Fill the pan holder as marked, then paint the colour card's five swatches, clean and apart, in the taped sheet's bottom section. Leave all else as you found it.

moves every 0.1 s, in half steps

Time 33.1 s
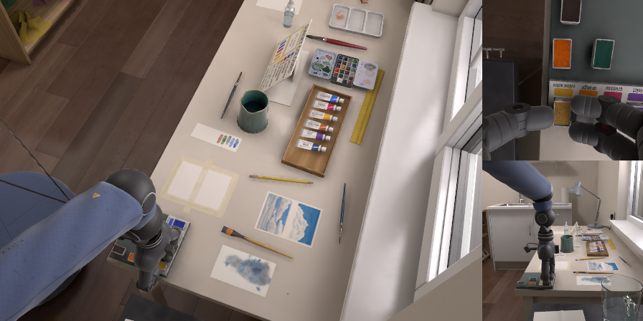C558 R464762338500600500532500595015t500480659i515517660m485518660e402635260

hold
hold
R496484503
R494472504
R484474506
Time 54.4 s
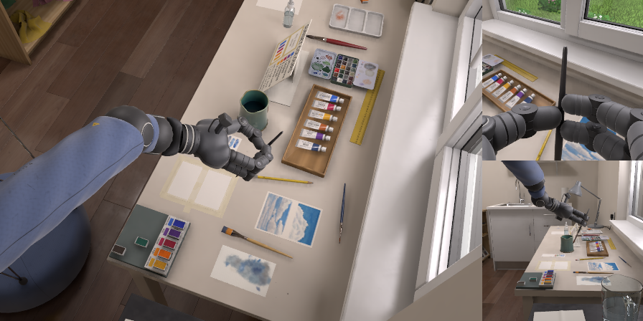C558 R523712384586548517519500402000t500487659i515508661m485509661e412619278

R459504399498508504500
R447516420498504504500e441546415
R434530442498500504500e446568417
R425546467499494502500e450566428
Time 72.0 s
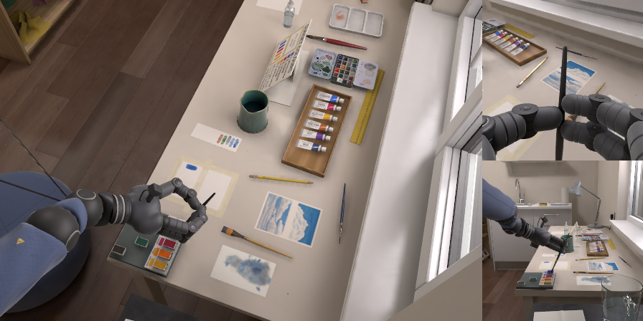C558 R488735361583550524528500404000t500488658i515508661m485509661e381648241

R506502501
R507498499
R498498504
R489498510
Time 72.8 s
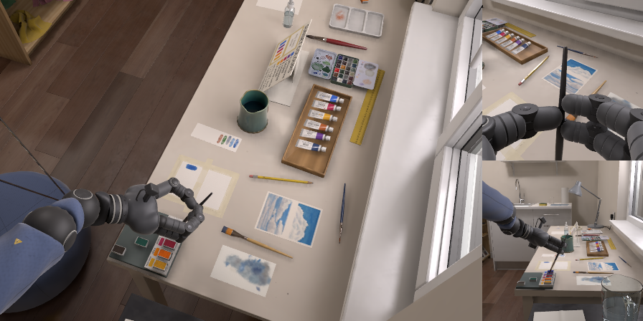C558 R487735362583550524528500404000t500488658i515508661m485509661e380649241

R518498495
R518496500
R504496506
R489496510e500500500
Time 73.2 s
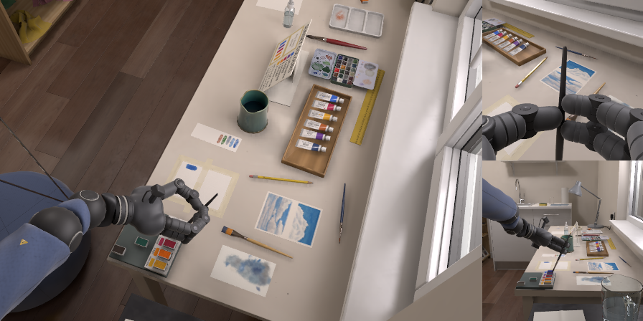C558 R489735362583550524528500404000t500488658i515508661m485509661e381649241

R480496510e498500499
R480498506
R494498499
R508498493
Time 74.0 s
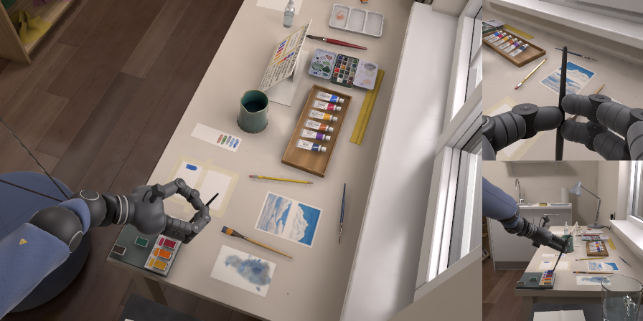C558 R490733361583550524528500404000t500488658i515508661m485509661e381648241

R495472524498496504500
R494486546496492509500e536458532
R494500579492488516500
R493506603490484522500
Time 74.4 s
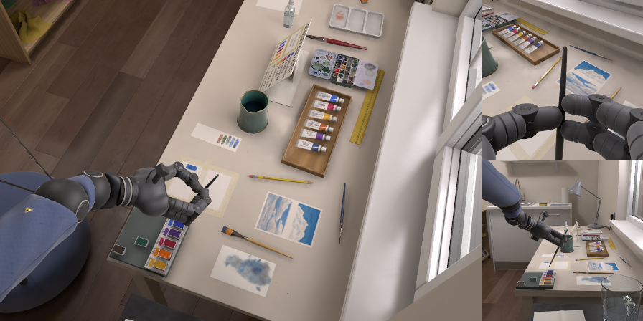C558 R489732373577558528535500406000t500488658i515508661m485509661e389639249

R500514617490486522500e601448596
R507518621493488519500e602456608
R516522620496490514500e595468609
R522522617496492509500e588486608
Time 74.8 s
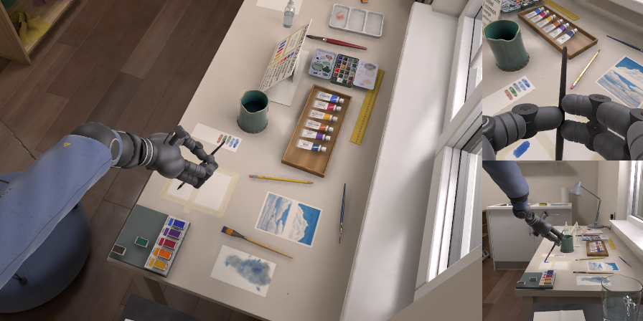C558 R492737398567567531543500410000t500488658i515508661m485509661e410629271

R522522603497494507500e576498600
R520520589497496505500
R512518559498498504500
R503518530499498502500
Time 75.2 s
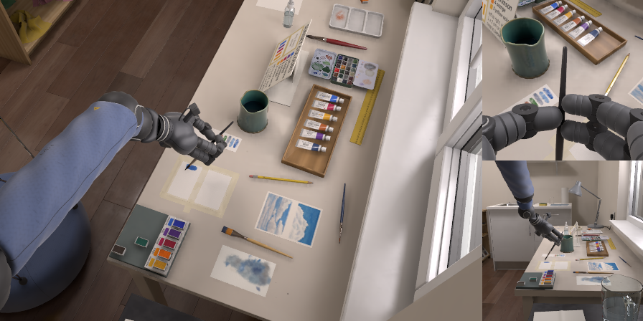C558 R496742414563571531545500410000t500488658i515508661m485509661e424629290

R499508511
hold
hold
hold
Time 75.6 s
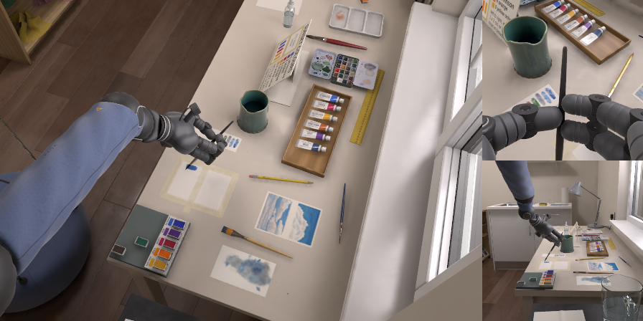C558 R496743415563571532545500411000t500488658i515508661m485509661e425630291

R496502503
R496508503
R496510503
R499508502
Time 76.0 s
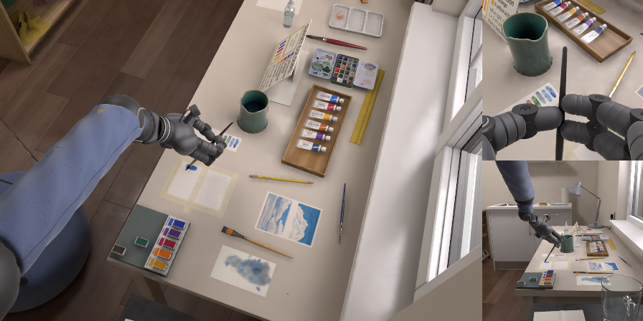C558 R495745415563571532545500411000t500488658i515508661m485509661e426631291

R499508502
R502508501
R504504500
R507500499t500519481m500491498
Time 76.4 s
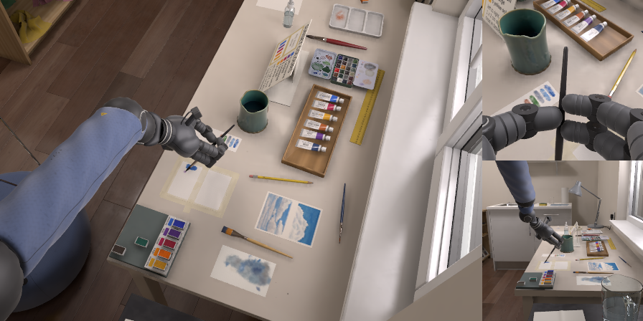C558 R496747415563571532545500411000t500488658i515509661m485509661e426633291

R512500497
R520498496
R523498493
R521498492
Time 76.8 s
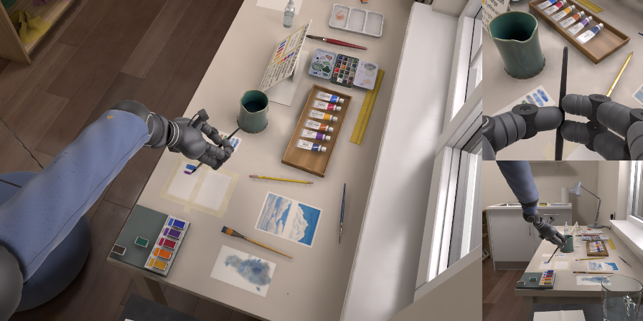C558 R501747413563571532545500411000t500488658i515509661m485509661e426633290

R510498494
R498498495
R487498500
R480498506e498496499
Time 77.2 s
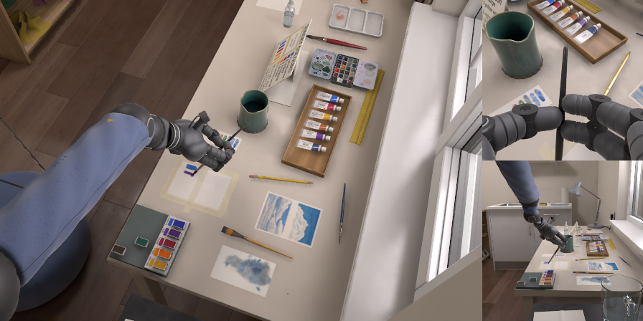C558 R500746412563571532545500411000t500488658i515508661m485509661e425634289

R475498510e501498503
R475498510e502504501
R479500508e501506498
R486496507
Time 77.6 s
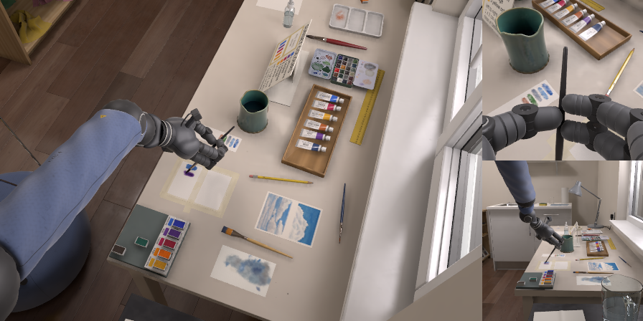C558 R496747414563571532545500411000t500488658i515508661m485509661e425632290

R493482506
R502466510502500496500
R516452523503502493500
R530442539505504489500
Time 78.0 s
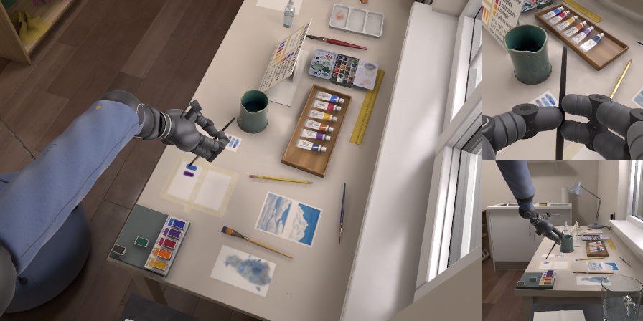C558 R498739417565568533545500411000t500488658i515508661m485509661e425630291

R544430552507504486500e512480535
R551420560507504481500
R553414565508504479500
R555418566509506480500
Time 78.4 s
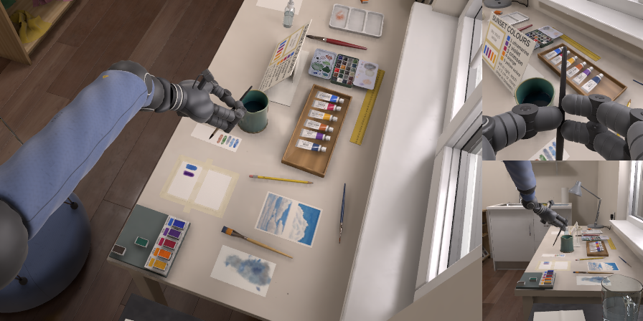C558 R510722429575557534542499409000t500488658i515508661m485509661e428625300

R559426568509506480500e521492550
R562438574510506478500e526504557
R564456579512506475500e533520562
R562474576512506475500
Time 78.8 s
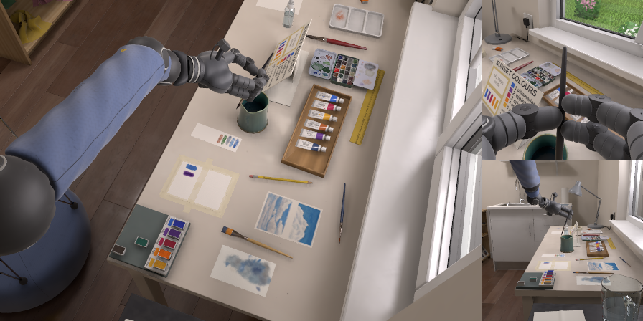C558 R524711445584542534538500407000t500488658i515508661m485509661e434624313

R547486560508504479500
R530490539504502486500
R513494519503500493500
hold
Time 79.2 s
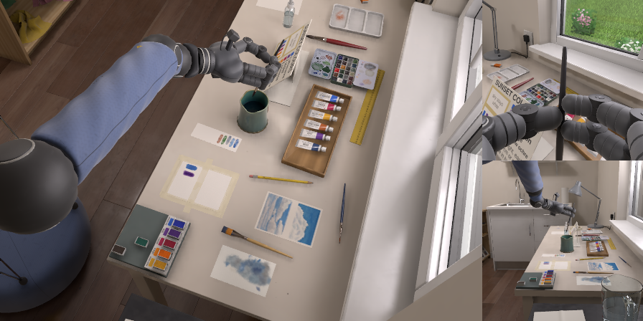C558 R530709452587535534536500407000t500488658i515508661m485509661e438628321

R497498501501500498500
hold
R498502504
R496524503
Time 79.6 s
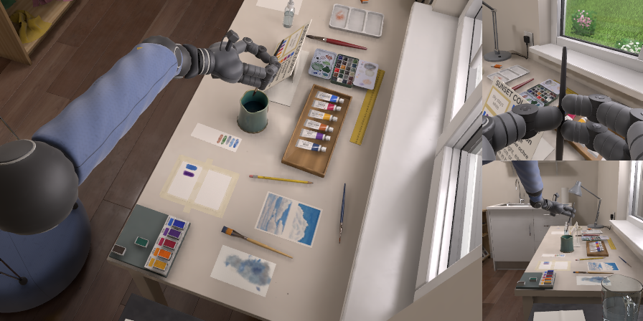C558 R530710452588534534536500407000t500488658i515508661m485509661e438628321

R496550503
R495574502
R493582501
R484574497
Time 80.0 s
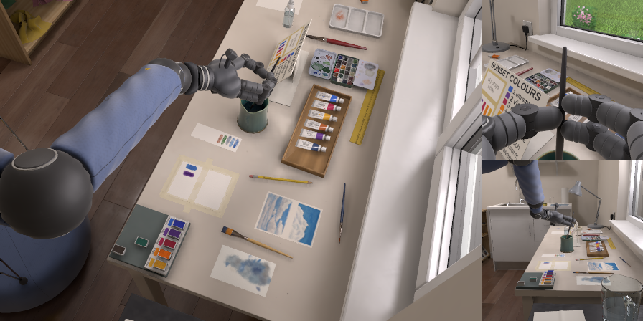C558 R529726452587535534536500407000t500488658i515508661m485509661e441636323

R478554499
R485526517
R497508534
R515500516
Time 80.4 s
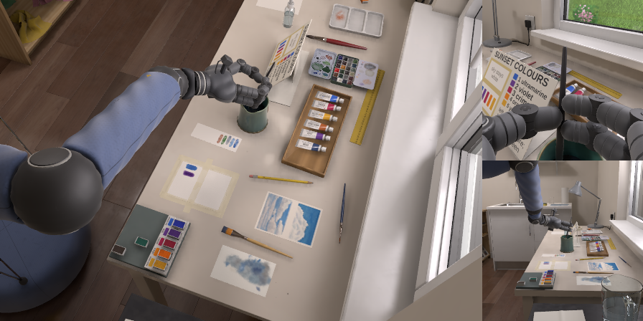C558 R528732455588534534536500407000t500488658i515508661m485509661e443640326

R525496485
R518494462
R501496461
R483498485
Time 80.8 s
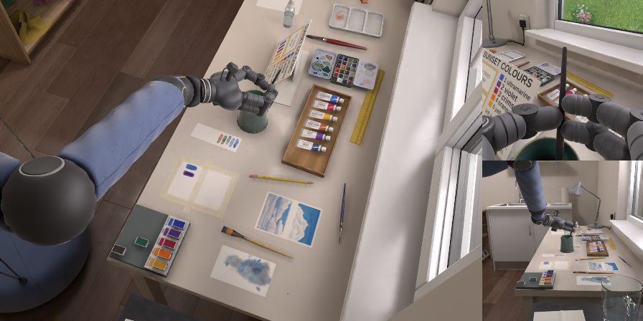C558 R530731448588534534536500407000t500488658i515508661m485509661e441639322

R471498519
R479498543
R496498547
R515498516
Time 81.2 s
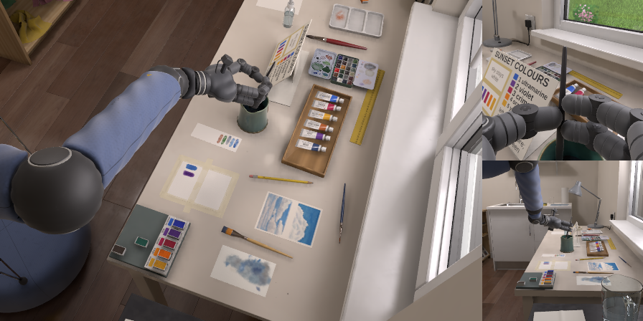C558 R528732456587534534536500407000t500488658i515508661m485509661e443641326

R524496482
R516496461
R501496461
R483498485
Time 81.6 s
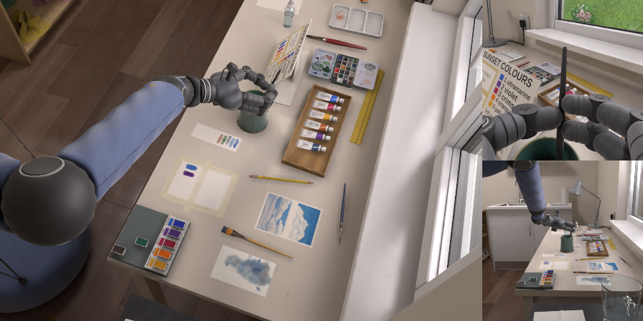C558 R530731448588534534536500407000t500488658i515508661m485509661e441639321

R471498519
R479500543
R496498547
R515498516
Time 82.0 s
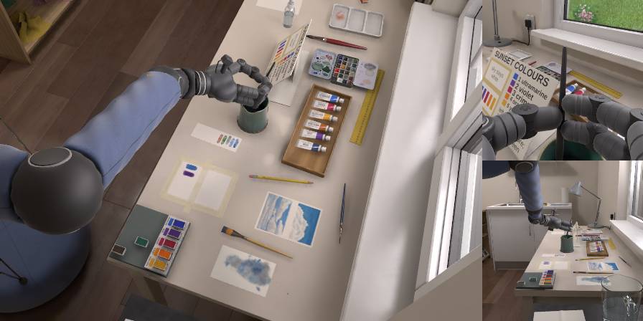C558 R528732456587534534536500407000t500488658i515508661m485509661e443641326

R526496483
R516494461
R499496460
R482498487e496496489
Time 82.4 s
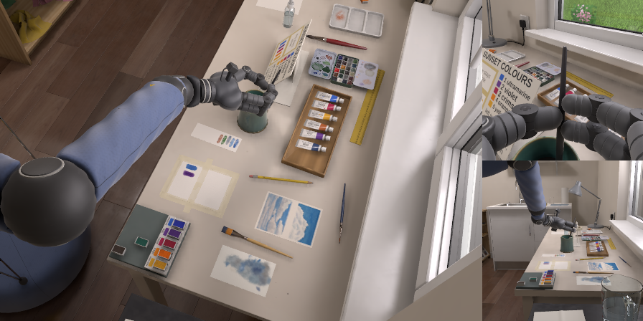C558 R530731448588534534536500407000t500488658i515508661m485509661e441639321

R472498522e504500515
R479498543
R495498544
R515498516
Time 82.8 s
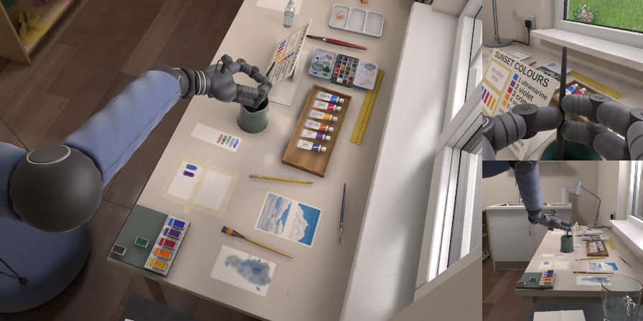C558 R528731456587534534536500407000t500488658i515508661m485509661e443640326

R524492487
R512462479
R496432489
R494412499
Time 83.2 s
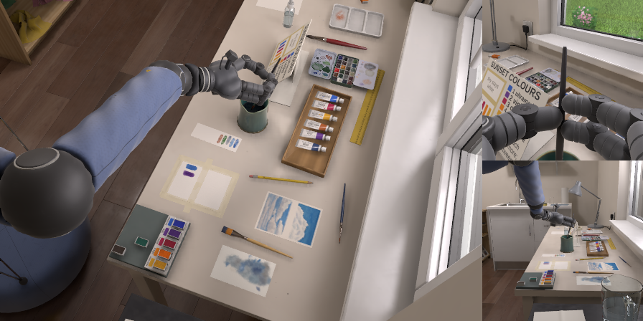C558 R530722452588534534536500407000t500488658i515508661m485509661e441636323

R499408502
R503432495
R503458475499502502500
R501482443498504504500
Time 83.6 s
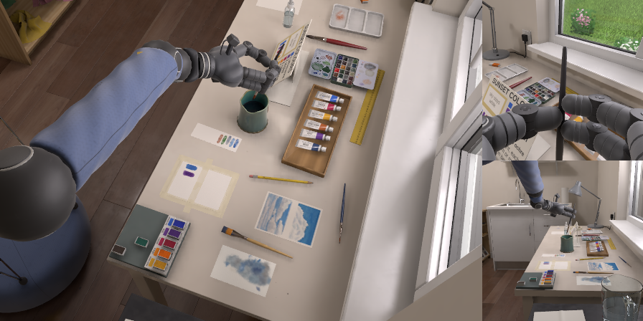C558 R531710448587535533536500407000t500488658i515508661m485509661e438629319

R500492411497506505500
R499500389497508507500e466490422
R499500380498510510500e462490418
R496500377498510510500e457494413
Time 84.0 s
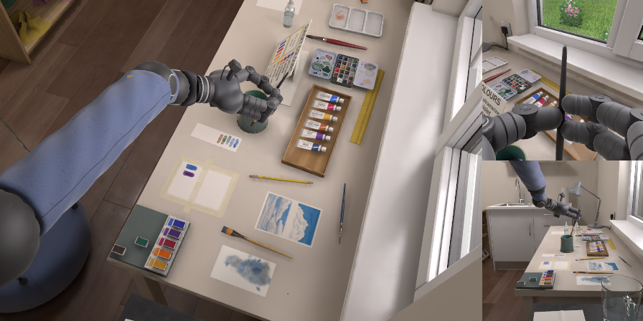C558 R530710424587541527530501405000t500488658i515508661m485509661e430626303

R493500375496510509500e452496411
R485502378497510507500e450500414
R477502381497510507500e446500417
R470500382497512507500e442498417
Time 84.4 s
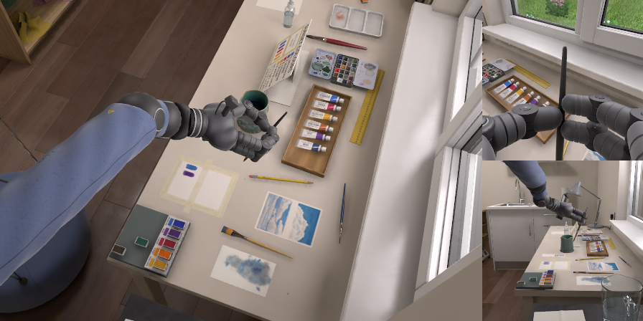C558 R527711400587545522524500403000t500488658i515508661m485509661e419625284

R463500381497512505500e437500417
R460504384499510506500e433506417
R454510392499508506500e430514418
R438524411498504504500
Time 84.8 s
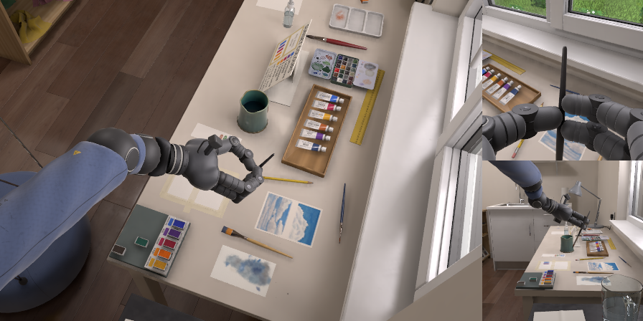C558 R517713372586549515517501401000t500488658i515508661m485509661e404626266

R426536432497498501500
R417544447499492502500
R413548459499490502500e422556421
R413552463500490500500e421558427
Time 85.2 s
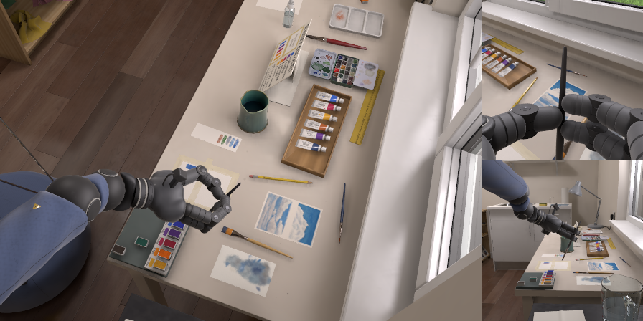C558 R499724361584550519522500402000t500488658i515508661m485509661e389635249

R418548468500488500500e418566430
R432538475500490500500e423572437
R453524482500494500500e442568455
R477510492e465542475
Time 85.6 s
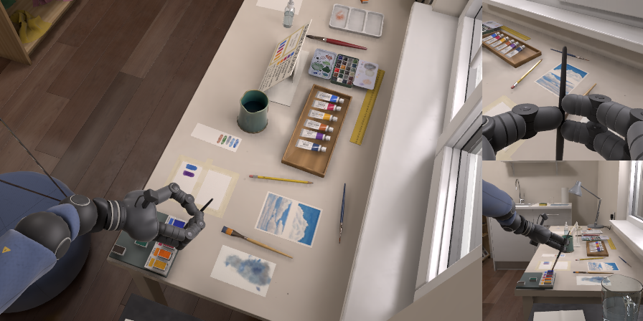C558 R487731356583550523527500404000t500488658i515508661m485509661e375648238

R494502499500498500500
hold
hold
R495502497
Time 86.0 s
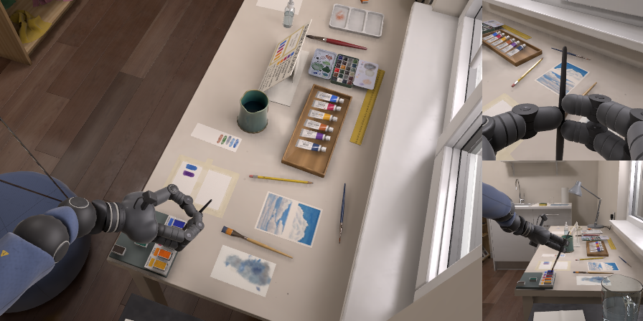C558 R487732356583550524528500404000t500488658i515508661m485509661e373650237

R493508497
R494508499
R497508501
R499508502
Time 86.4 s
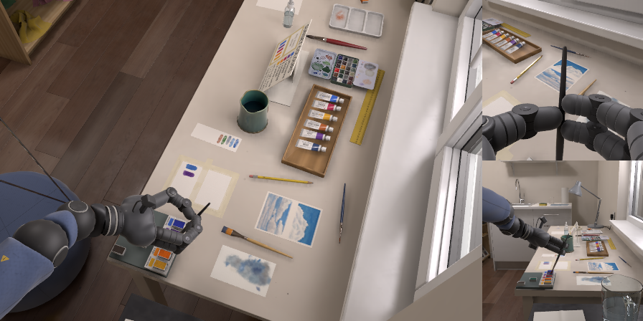C558 R486734355583550524528500404000t500488658i515508661m485509661e372652236

R502506501
R504502500
R507498499
R500496504
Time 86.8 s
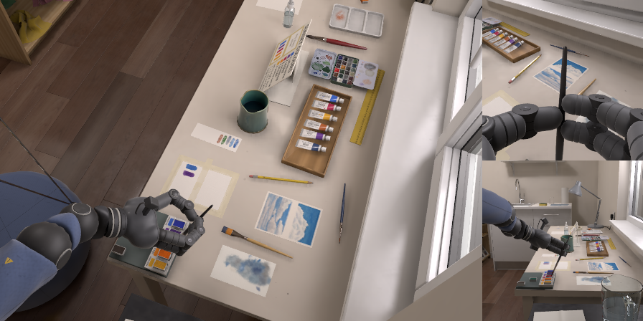C558 R487735354583550524528500404000t500488658i515508661m485509661e372653236

R489496510
R480498510
R480498506
R492498498
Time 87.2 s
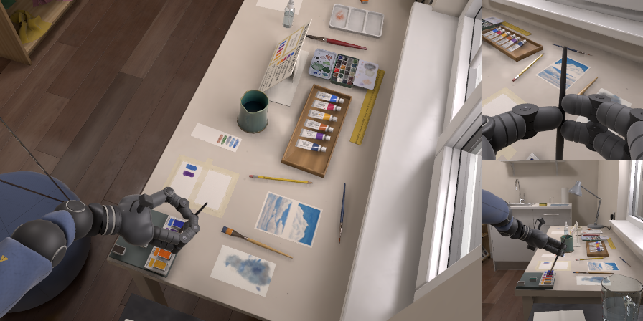C558 R484735356583550524528500404000t500488658i515508661m485509661e372653236

R508498493
R518498495
R518496500
R504496506
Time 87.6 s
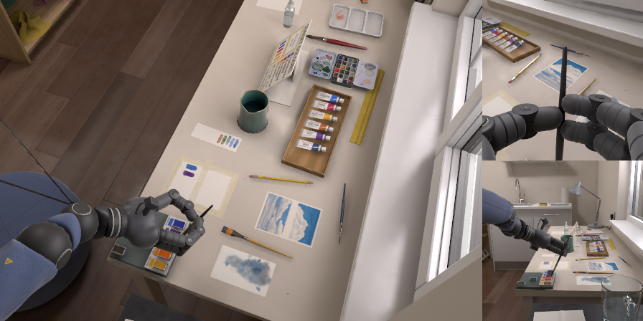C558 R487735355583550524528500404000t500488658i515508661m485509661e372653236

R488496512e500498500
R480496510
R480498504
R493498497
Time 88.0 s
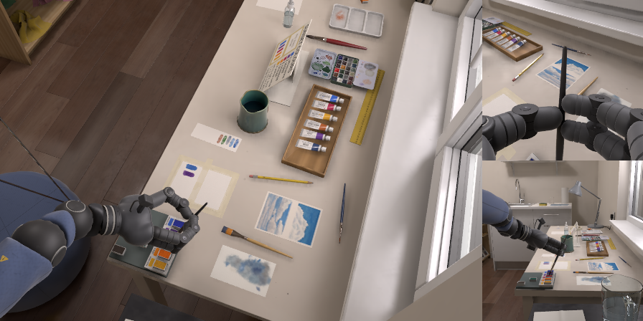C558 R484735356583550524528500404000t500488658i515508661m485509661e372653236

R508498493
R518498495
R518494500
R512480503
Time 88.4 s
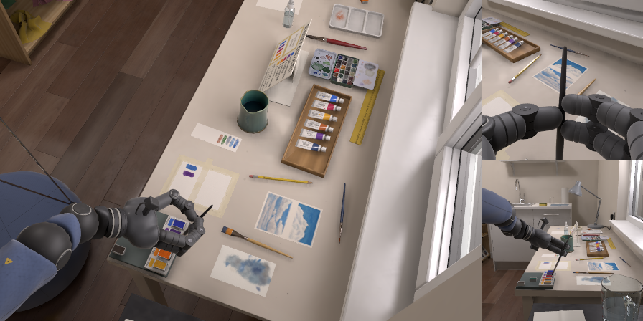C558 R487735354583550524528500404000t500488658i515508661m485509661e372653236

R502468510
R496474527498498504500
R497486549497494507500e544464529
R501496582494490513500e576448554
